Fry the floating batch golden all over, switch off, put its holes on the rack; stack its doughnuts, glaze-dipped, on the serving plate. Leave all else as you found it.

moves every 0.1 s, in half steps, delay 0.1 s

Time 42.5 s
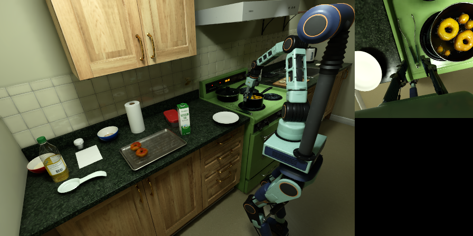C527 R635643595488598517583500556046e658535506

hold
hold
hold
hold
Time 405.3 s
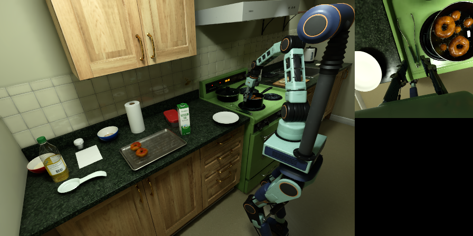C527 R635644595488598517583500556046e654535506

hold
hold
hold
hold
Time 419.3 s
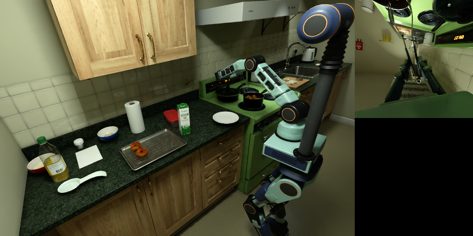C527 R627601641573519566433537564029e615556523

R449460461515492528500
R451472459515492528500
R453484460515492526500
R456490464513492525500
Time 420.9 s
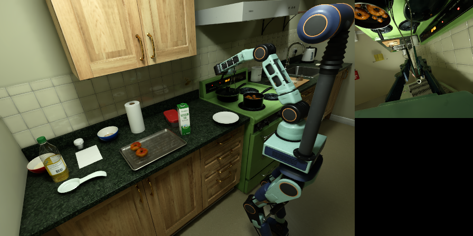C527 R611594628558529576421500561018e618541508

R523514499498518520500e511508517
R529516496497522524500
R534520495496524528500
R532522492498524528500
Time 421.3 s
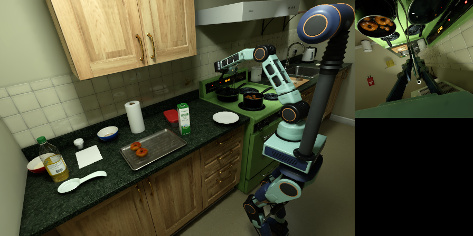C527 R617598627563541565432489573017e621543512

R531522488498524528500
R532524484498524528500
R530528482498522528500
R531530480500522529500
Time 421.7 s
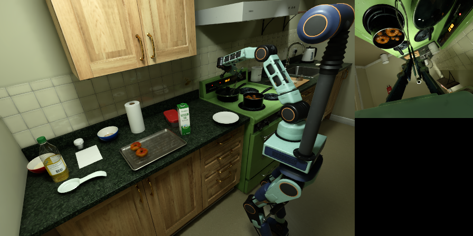C527 R624604624563556553450477583017e624543514

R529530477500524529500
R526532475498524528500
R526534475498524530500
R524536472500522531500
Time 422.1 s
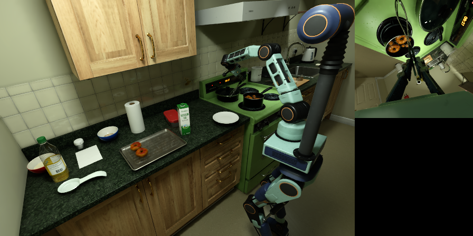C527 R630611619558570542472469591017e629541513

R522538472500522529500
R520540472500524529500
R518542471500524529500
R517540469501524527500
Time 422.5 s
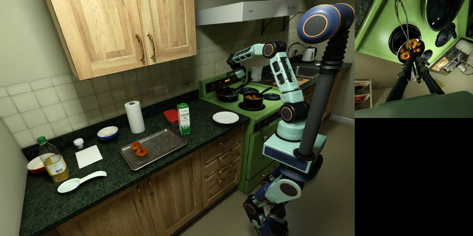C527 R635620613547581533496464593017e635539511

R513542468500524529500
R510544469500524529500
R508544471500524529500
R504544470501524527500
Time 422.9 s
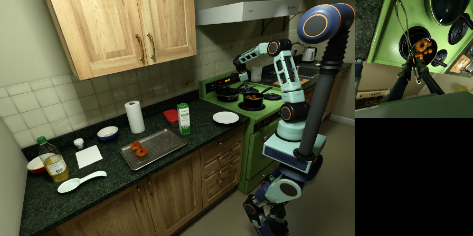C527 R637629606534590526520466592017e640537509

R504544472501524527500
R501544474500526529500
R499544475500526529500
R496544479501526527500
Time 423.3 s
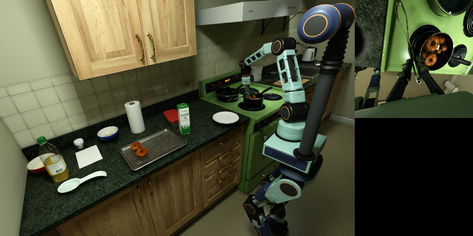C527 R638639600519596521544472585017e644536508

R494544480503526527500
R493544482503526527500
R493542486501526527500
R490542490501524527500
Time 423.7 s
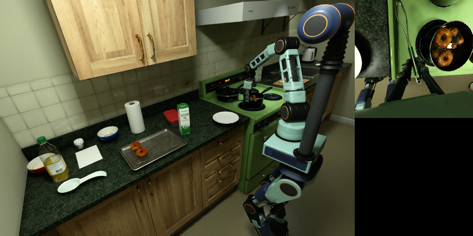C527 R636649597504598520565482574017e649536508

R489540496501526527500e530510512
R490538500501526525500
R493546505501522523500
R492552507500518518500
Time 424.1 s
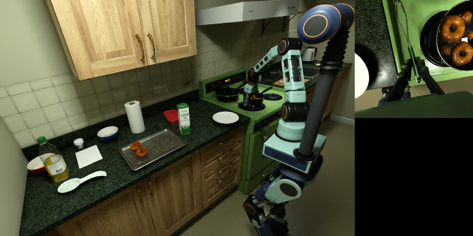C527 R634658596489597522580495560017e654538511

R495552505500510510500
R498548502
R500542498
R500536498
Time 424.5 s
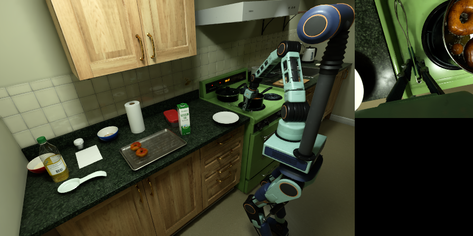C527 R633669597486597522582499557017e656543517

R500522500
hold
hold
hold
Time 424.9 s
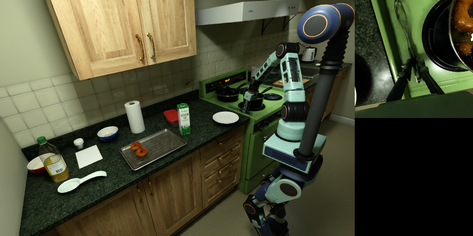C527 R633672597486596522582499557017e656544519

R500500500
hold
R500500500500500500529
hold
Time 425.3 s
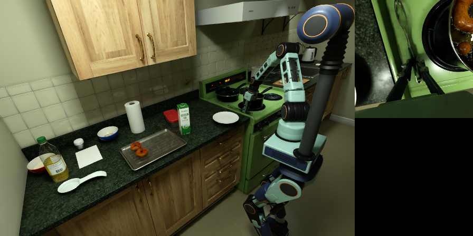C527 R633672597486597522582499557020e656544519

hold
hold
hold
hold
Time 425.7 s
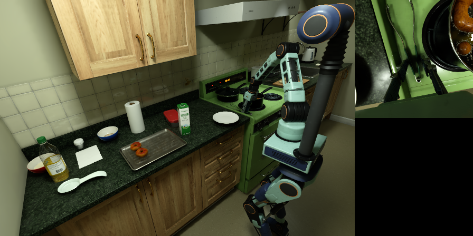C527 R633672597486597522582499557046e656544519

R500496500
R500476500
R500452498500502500500
R503432495495510503500
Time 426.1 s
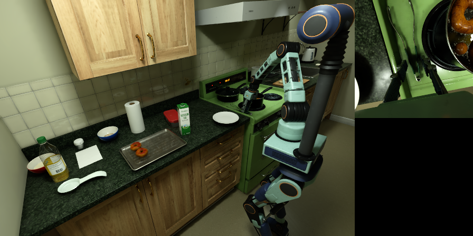C527 R634667597486596522583499556046e656542516

R508426489489520506500
R516438483478538510500
R520454473470554514500
R521464470466560517500
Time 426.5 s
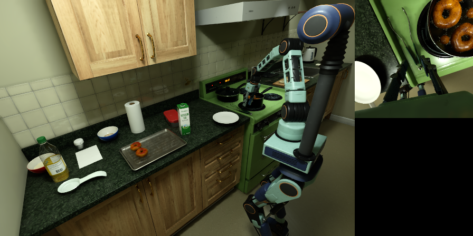C527 R636653593484598512594512531046e655538510

R523466470466560517516
R523472470466560515500
R521476468464560515500
R521482468464558515500
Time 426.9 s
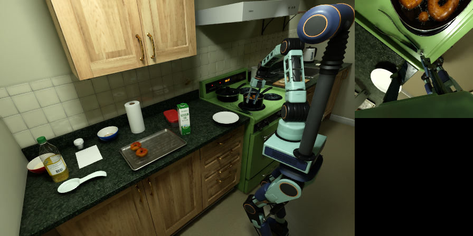C527 R641646586473596496595525481046e657538511

R521490470464558515500
R521498470464558515500
R521502468463558513500
R521506468463558513500e529512510
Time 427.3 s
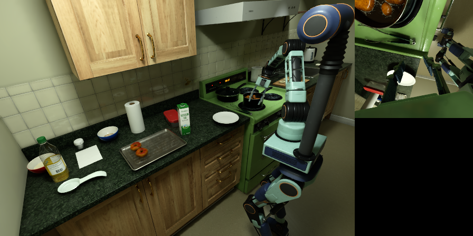C527 R646645579459590485573523436062e661540513

R519510467460558514500
R520514465460556514500
R521516466460556514500
R522518462458556514500
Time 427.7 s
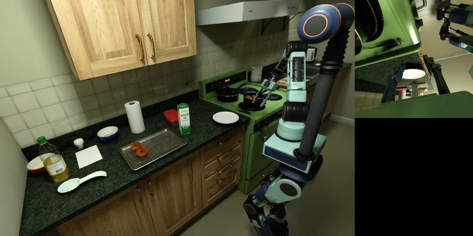C527 R650648572442580482536504407062e668543515

R524518464458554516500
R522522464456554515500
R523522466456552515500
R521526466456552517500
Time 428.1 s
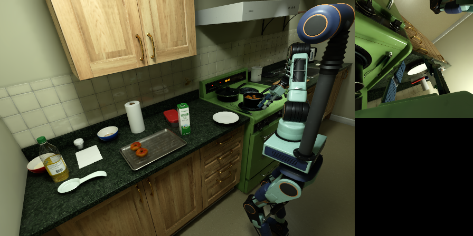C527 R656653564427566484497474404062e674548517

R521528468457550518500
R521528468455548519500
R518530471455548521500
R518534473455548521500
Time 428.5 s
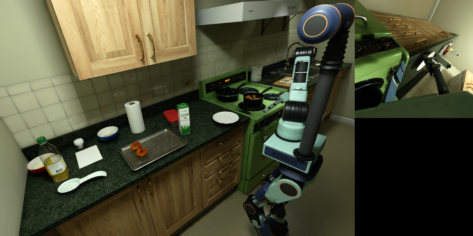C527 R660659557414550495470441425062e683555520

R517536475454548523500
R515536479452546525500
R514538481453544527500e550550504
R512540484453544527500e553554501
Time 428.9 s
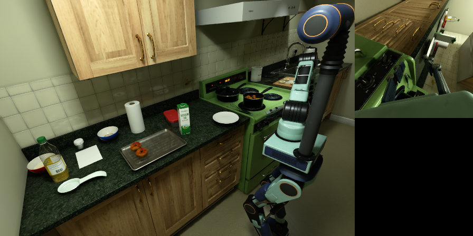C527 R664667552407534512464414464062e694565522

R509542486455544529500e546556504
R508544489455544531500e547562502
R508546491456542534500e545566499
R506546493456542536500
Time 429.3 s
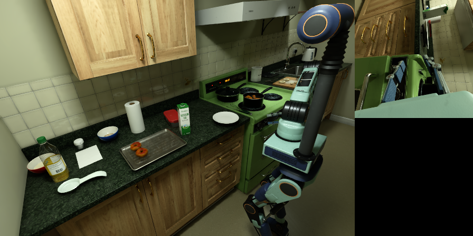C527 R666677550408519534482402506062e704579522

R505546497456540536500
R504548499459540538500
R502548502461540541500
R499546504460538543500
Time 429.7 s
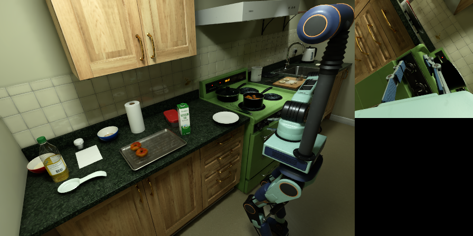C527 R666687549418507556518409538062e713595521

R499548506462538545500
R498546508464538546500
R498544510466538544500
R498536508472530535500
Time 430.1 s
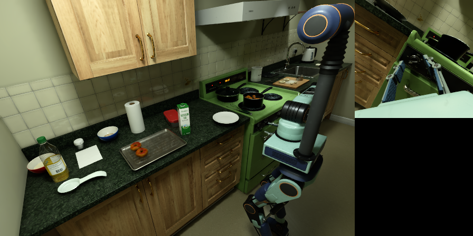C527 R666697551436500577559435549062e719612516

R499526504481520525500
R500512502489510512500
R500504502
hold
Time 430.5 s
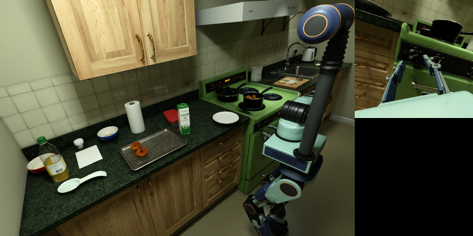C527 R666701552444500583570448548062e720616515

R500500500
hold
hold
hold
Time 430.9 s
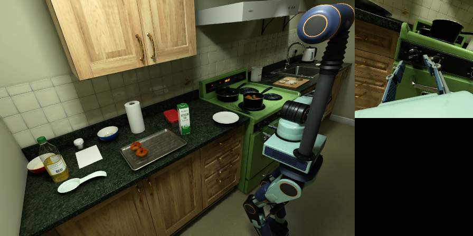C527 R666701552443500582570447548062e720616515

hold
R500500502
R491500514
R482498527
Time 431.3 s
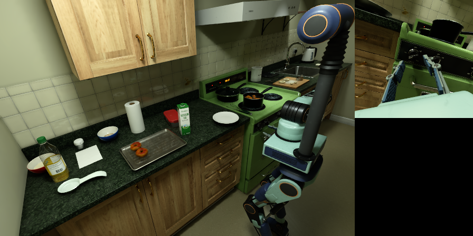C527 R665701553443500582570447548062e719616515

R475498534
R474498537
R476498536
R482498529
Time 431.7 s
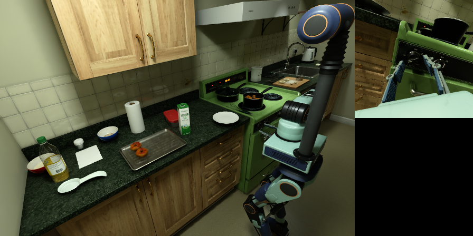C527 R660700561443500582570447548062e716615519

R488500516
hold
hold
R500498500500502500460
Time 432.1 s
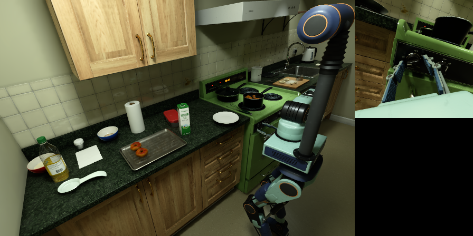C527 R658700563443500582570447548062e716615520

R500498500500500500460
R500500500500500500460
R500502500500500500460
R502498500500502500460
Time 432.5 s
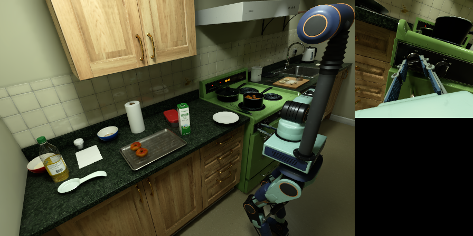C527 R658700563443501582570447548040e716615520

hold
R502498500505500495500
R502500500526500465500
R502500500547500432500
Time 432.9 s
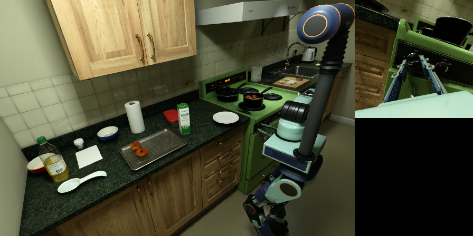C527 R658700563444501583563436544040e715615520

R502500500556500420500
R502500500558500416500e489504512
R502500500559500414500
R502500500558500416500
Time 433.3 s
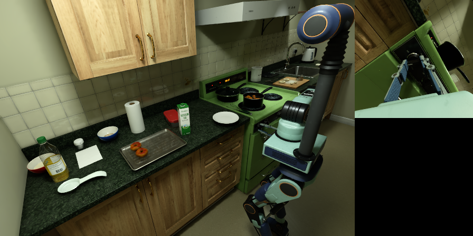C527 R658700563444501583510401507040e713615522

R502500500558500416500
R502500500556500416500
R502500500558500416500e487504514
R502500500558500416500
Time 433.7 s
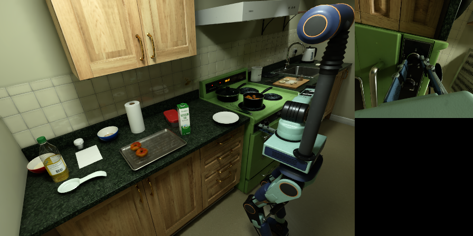C527 R658700563444501583450420467040e711615525

R502500500559498414500
R504500501556498416500e511502488
R504500501556498416500
R504500501556498416500
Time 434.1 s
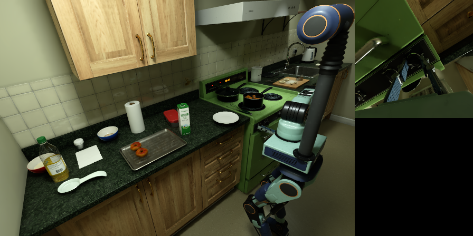C527 R658700563444500583418485445040e712615524

R504500501556498416500
R504500501557498414500
R504500503557498414500e495498505
R504500503557498414500e510496490
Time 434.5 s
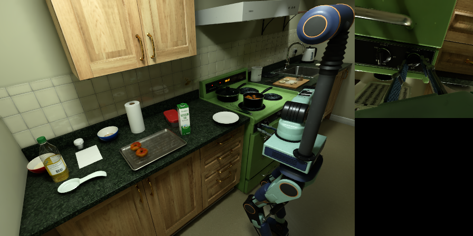C527 R658700562444500583432558455040e710616526

R504500503557498414500
R504500503555498413500
R504500503555500413500
R504500503551500421500
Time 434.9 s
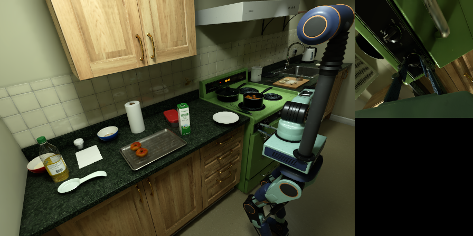C527 R658700562443499582485598490040e710616526

R504500503531502449500
R504500503510502480500
hold
hold
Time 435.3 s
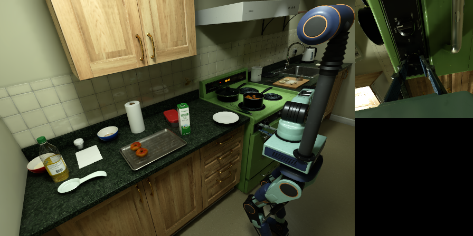C527 R658700563443500582504600503040e709616527

R504500501504502493522
hold
hold
hold
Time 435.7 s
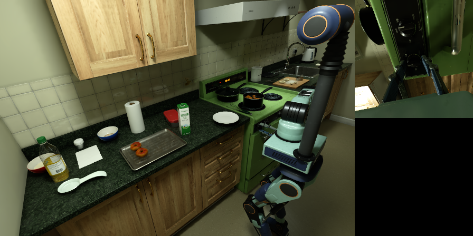C527 R658700563444500583507600505062e709616526

hold
hold
R506500491e515498485
R518500471e534498466
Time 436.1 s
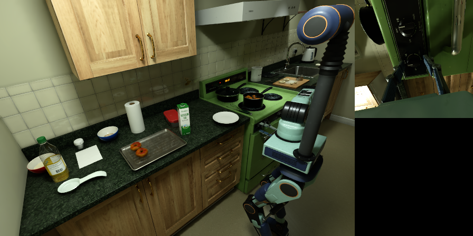C527 R659700562444500583508600505062e711615525

R530486455500492502500e536482463
R531460449497480505500
R525432456496468507500
R514416470494458507500e498404489
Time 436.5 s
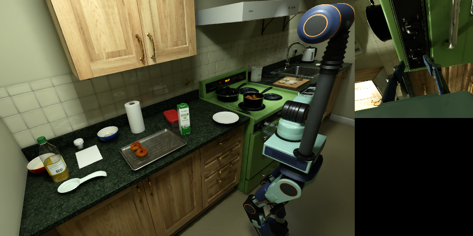C527 R665692552434500575504600504062e715606520

R505412487493452503500e482396496
R499416496495450497500e463404511
R493424505495450493484e449412520
R490428510494452491500e440422524
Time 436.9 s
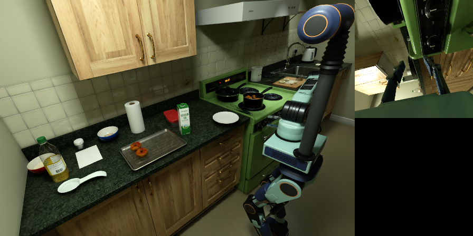C527 R665674550412505546505600500062e708585521

R487434514495454487500
R484440517496456481500
R483444523497458477500
R480450527497460473500
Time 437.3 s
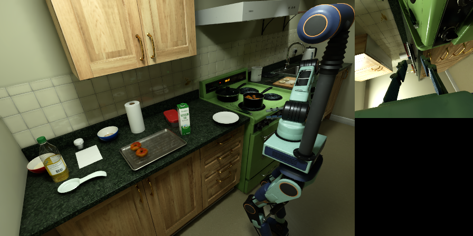C527 R662660554403520514520598500046e693569525

R477456530500464469500
R477460534501466467500
R476466536503470464500
R475470540506472462500
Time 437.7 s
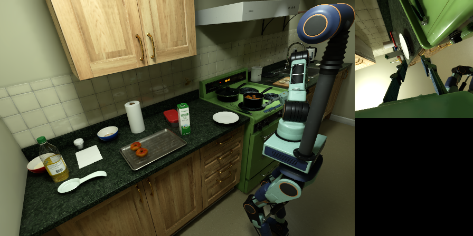C527 R657652561411545489544589508046e677557525

R473472541508474461500
R471476543512478460500
R470480545518480461500
R470486547522484462500
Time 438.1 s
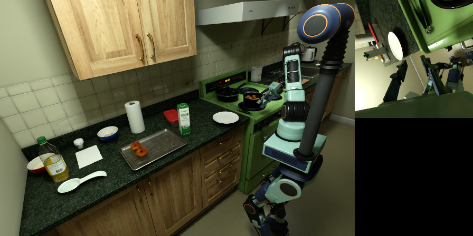C527 R651646571432570480565571526046e662548522

R469492551525488460500
R467496548529490461500
R467496548530490463500
R469496549530492463500
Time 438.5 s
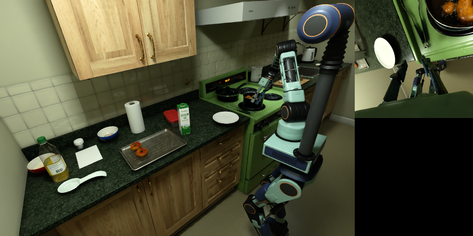C527 R643645582457590492579542544046e649540514

R469496549530492463500
R467496548530492463500
R473496543527494467500
R480496535521496476500
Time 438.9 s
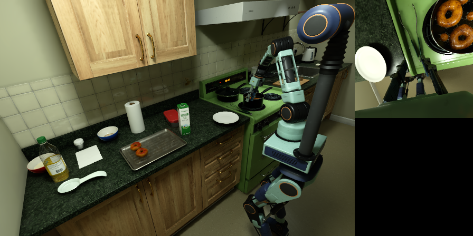C527 R637644592482598511583509555046e639535507

R487498522513496484500
hold
R500500502
hold
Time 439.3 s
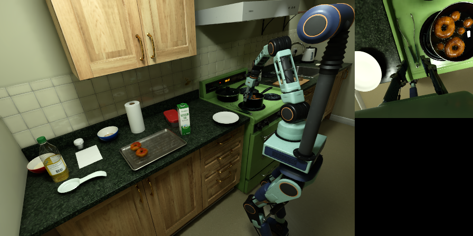C527 R635644595488598517583500556046e636535505

hold
hold
R500520502502500500500
R497540504
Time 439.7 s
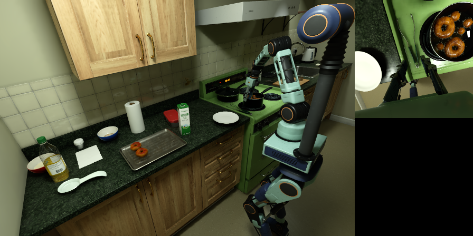C527 R635645595488598517583500556046e636535506

R494558507502500502500
R494566509504500503500
R496570507e493524533
R494566507504500503500e493524531
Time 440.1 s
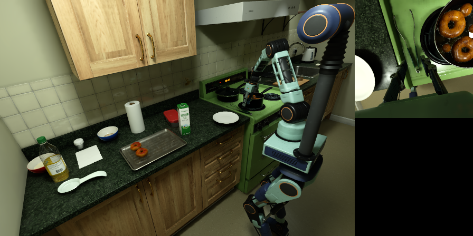C527 R634659597487597519583500556046e636540512

R495558505e500520529
R500548502502500500500
R500540500
R500532500
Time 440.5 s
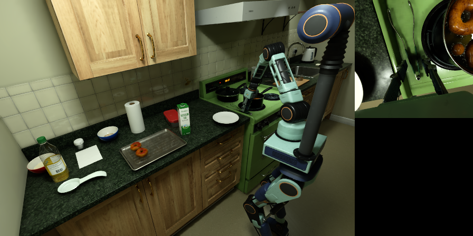C527 R633670598486597520583500556046e636544518

R500518500
hold
hold
R500498500500500500467
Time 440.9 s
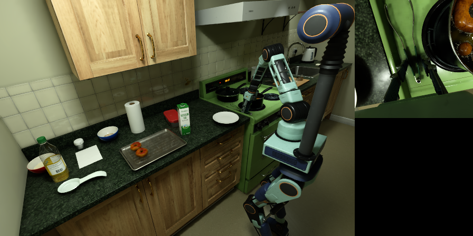C527 R633673598486597520583500556046e636545519

hold
hold
hold
hold
